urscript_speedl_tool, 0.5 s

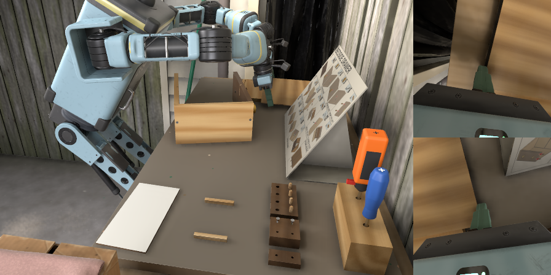R 242 503 1252, 26 96 -7, -19 -1 -98, 0. L 303 504 1583, 26 97 -3, -18 1 -98, 0. Base. Camera 551, 0 46 89, 100 0 0

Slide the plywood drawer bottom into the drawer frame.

speedl(in_tool([-0.001, 0.000, 0.001, 0.00, 0.00, 0.00]), a=5) # right
rq_move(254) # right
speedl(in_tool([0.092, -0.021, 0.022, 0.00, 0.00, 0.00]), a=5) # left
rq_move(255) # left
set_base([0.000, 0.000, 0.000])
